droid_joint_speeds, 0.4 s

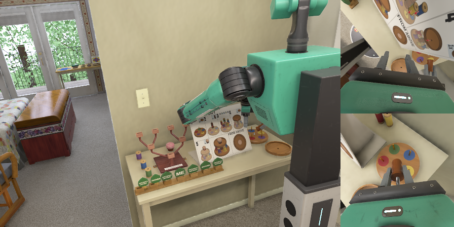R joints 16 44 -41 105 -124 49 -23, 538 -185 94, 37 52 -77, 84 -54 3, 31. L joints 53 20 -77 114 -123 102 144, 421 1 199, 0 -1 -100, 84 -54 1, 48. Torso joints 787. Base. Camera -795 675 849, 91 -16 -38, -21 -97 -9

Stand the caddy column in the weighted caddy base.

[0.47, -0.26, -0.26, -0.07, -0.27, 0.95, 0.36, 0.81, 0.00, 0.00, 0.00, 0.00, 0.00, 0.00, 0.00, 0.57, 0.000, 0.000, 0.000, 0.000]
